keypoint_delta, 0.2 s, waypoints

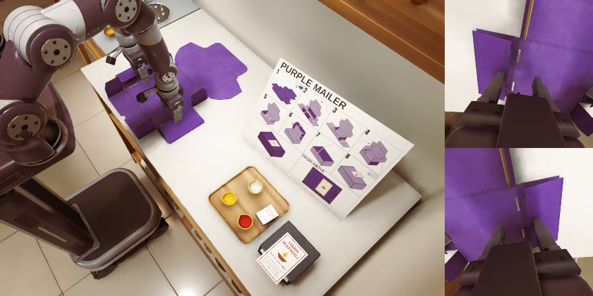R -183 880 650, -5 100 5, 61 7 -79, 63. L -314 881 822, 5 100 -6, 61 -7 -79, 63. Base. Camera 917, -1 87 49, 100 1 0

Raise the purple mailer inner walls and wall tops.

R512473484495499507504500496 L488473517504499494495500504 B501500500
